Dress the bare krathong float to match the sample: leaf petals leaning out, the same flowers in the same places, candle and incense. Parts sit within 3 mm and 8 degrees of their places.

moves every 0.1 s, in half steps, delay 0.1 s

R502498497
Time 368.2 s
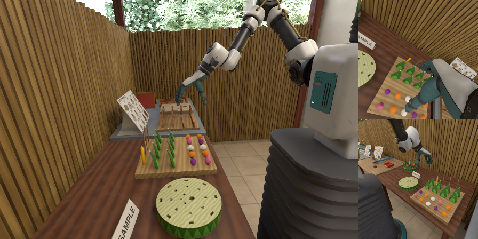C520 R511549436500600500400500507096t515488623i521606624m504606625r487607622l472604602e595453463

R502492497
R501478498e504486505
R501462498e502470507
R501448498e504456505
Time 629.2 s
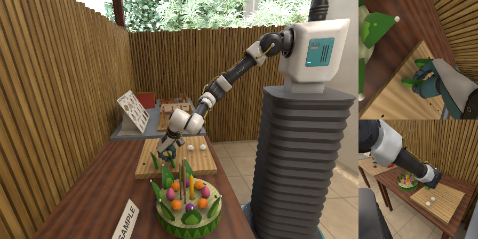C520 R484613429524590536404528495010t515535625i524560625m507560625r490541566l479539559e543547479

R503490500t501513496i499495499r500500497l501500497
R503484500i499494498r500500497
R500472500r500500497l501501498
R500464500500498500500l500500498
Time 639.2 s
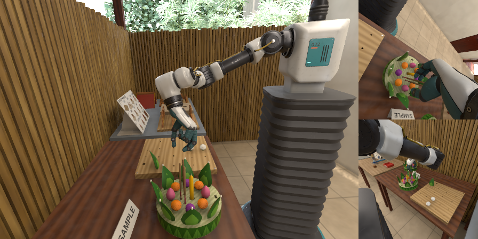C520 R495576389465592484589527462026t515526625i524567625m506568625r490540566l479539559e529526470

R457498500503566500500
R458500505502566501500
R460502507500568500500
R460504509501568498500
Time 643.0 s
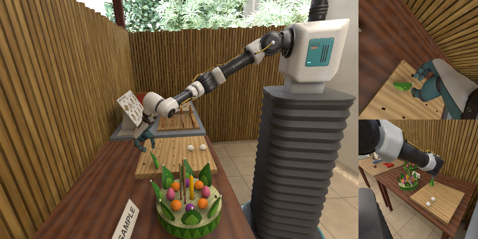C520 R459599429527595518404528495026t515526625i524567625m506568625r490540566l479539559e533534473

R514530501
R516538502
R519540502
R517536501
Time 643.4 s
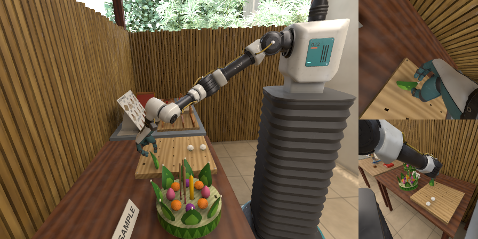C520 R462607429527595518404528495026t515526625i524567625m506568625r490540566l479539559e536539471

R514530501t500506500i500496501m500495500
R510518500
R507510500t500506500i500495500m500495500
Rt500505500i500493500m500495500
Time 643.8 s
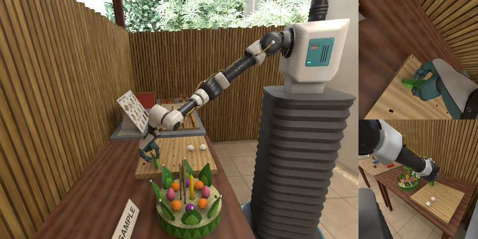C520 R464613428527595518404528495018t515531625i524564626m506563625r490540566l479539559e538542470

R504498501502500501500t500505500i500493500m500495500
R504496501t500505500i500494500m500495500
Rt500502499i500497499m500499499
Rt501507498i499497499m500498499
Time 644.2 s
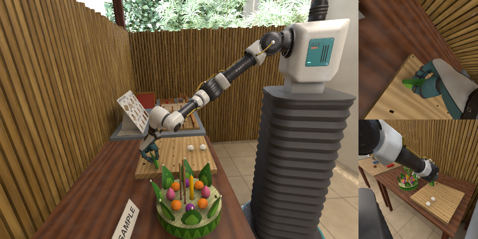C520 R464613429526595519404528495011t515533625i524558626m506559626r490540566l479539559e539542470

Rt501511496i499495498m500496498r500500497l500501498
Rt502514496i499494498m500494498l501500497
R503490500r500500497l501501497
R504484501i498493497r500500497l501501498
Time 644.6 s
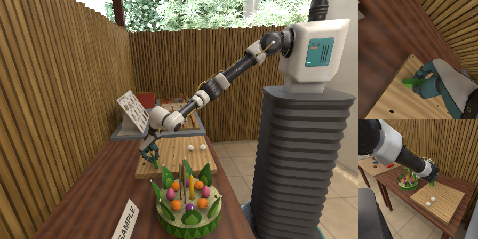C520 R464613429526595519404528495009t515535624i524558626m507559625r490540563l479539557e538542470

R504472501m499494497r500500497l501500498
R503462500500498500500l500500498
R506452499500494500500i499493498r500500497l500500498
R512446494501490496500
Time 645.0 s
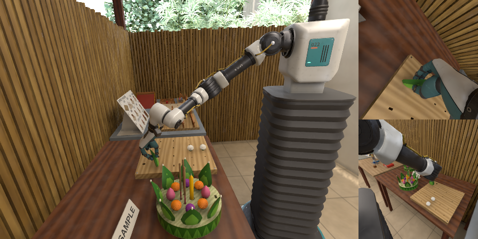C520 R464608429526595519404528494009t515534625i523558625m506559625r490540560l479540555e536538475

R525444487503476492500m500495498r500501497l500501498
R540448478506462489500
R552454472505450486500
R558458467507442485500r500501499l500501498
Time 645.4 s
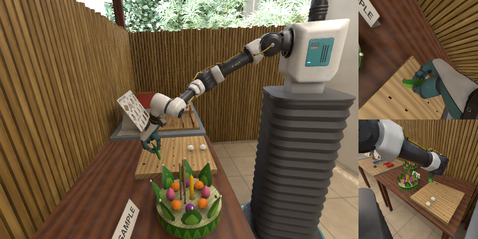C520 R470597425526592528409533475009t515534625i524558626m507559625r490541557l479541552e531528481

R561464464507438485500
R559468462505436484500
R557470466504436485500r499501499
R555472464503436487500
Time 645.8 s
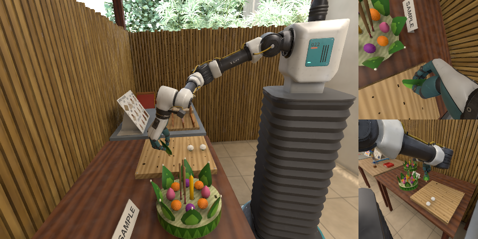C520 R482591418520588543433544440009t515534625i524558626m507559625r490542557l478542551e529522482

R554474466500436487500
R552474465500436487500
R551476466499436489500
R551478463497436488500
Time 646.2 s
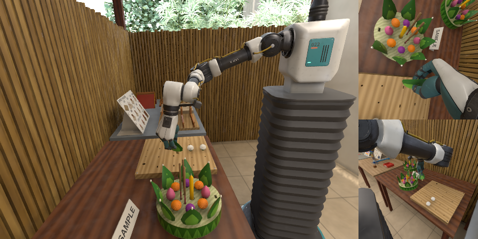C520 R493586411505587549472549417009t515534625i524558626m507559625r490542556l478542551e529523480

R550480465497436490500
R549480462497436490500
R548482464495436491500
R546482463492434491500
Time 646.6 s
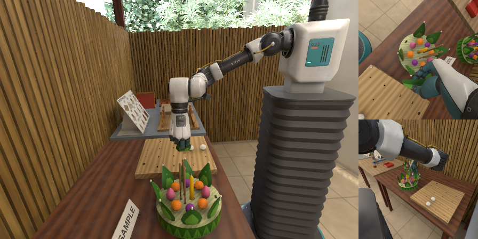C520 R502582403489588546517547413009t515534625i524558626m507559625r490542556l478542551e531530474

R546484463493434492500
R548488461492436494500
R546492460489436494500
R545494461489436494500
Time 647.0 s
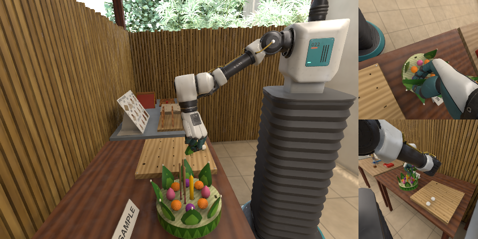C520 R511580394474592531559540429009t515534625i524558626m507559625r490542556l478542551e536538466

R546496460489436494500
R547502458488436496500
R546512460485438496500
R546522460485438496500
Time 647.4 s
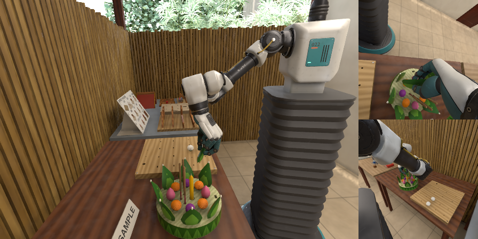C520 R521580384468594508586533461009t515534625i524558626m507559625r490542556l478542551e543546457

R542538465487442497500
R537550468487450497500
R528558476490462497500
R521558483494474498500
